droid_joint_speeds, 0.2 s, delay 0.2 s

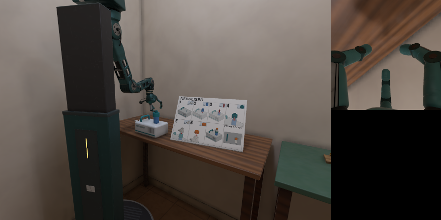R joints 13 20 83 -9 -110 -3, 537 -137 124, 49 -23 -84, 85 -9 52, 60, tips 0 -38 153, 33 19 152, -33 19 153. Torso joints 827. Base. Camera -798 -508 392, 96 21 -20, 21 -98 1

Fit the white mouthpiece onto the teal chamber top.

[-0.27, -0.28, 0.25, -0.69, 0.28, -1.03, 0.59, 0.000, 0.000, 0.000, 0.000, 0.000, 0.000, 0.000, 0.000, 0.000, 0.000, 0.000, 0.000, 0.00]
